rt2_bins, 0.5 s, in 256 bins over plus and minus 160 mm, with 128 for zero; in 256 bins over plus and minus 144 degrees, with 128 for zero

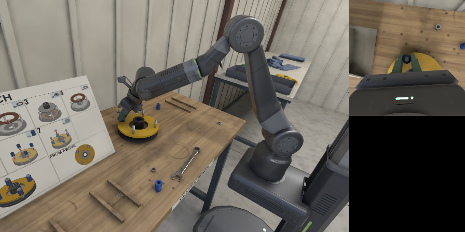R 655 281 65, 44 10 -89, 23 -97 0, 22. Base. Camera 71 816 536, 45 -75 -49, -81 -57 13

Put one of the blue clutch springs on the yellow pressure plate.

0 128 128 126 128 128 128 175 128 128 128
